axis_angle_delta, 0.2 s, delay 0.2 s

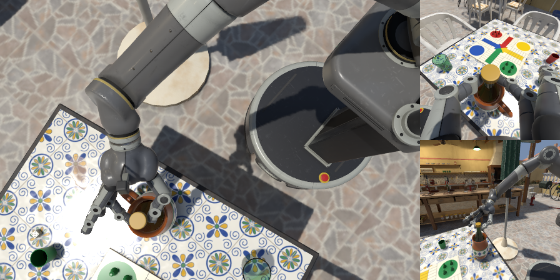R 244 684 243, -59 57 -58, 70 72 0, 25, tips 0 -26 176, 30 107 171, 0 23 178, -30 95 177. Camera 178 539 960, 9 -11 -99, -75 -67 1

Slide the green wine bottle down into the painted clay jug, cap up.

position: 2.5 -2.4 2.3; gripper: 6.9; thumb: 0.0 -2.2 0.0; index: 0.0 1.4 -1.1; middle: 0.0 2.3 0.0; ring: 0.0 2.0 -1.1
